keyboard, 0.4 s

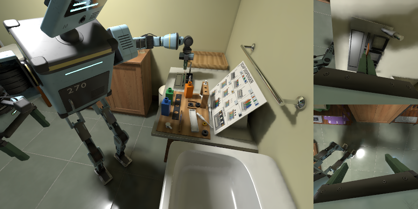R -374 360 275, 16 99 2, 8 1 -100, 110. L 228 553 1127, -2 99 -11, 98 0 -20, 2. Base. Camera 657, -1 64 77, 100 1 0

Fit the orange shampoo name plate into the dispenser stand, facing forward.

L> d3 f31 w16 x1
